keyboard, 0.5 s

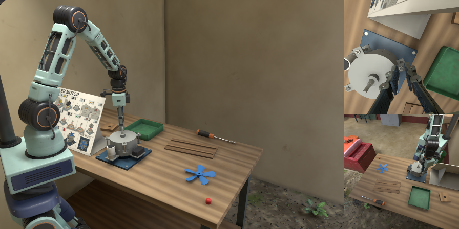R -257 613 1295, 0 100 -1, -10 1 99, 17. Base. Camera 742, 0 39 92, 100 0 0

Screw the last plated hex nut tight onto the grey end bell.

> r1 q60 j1
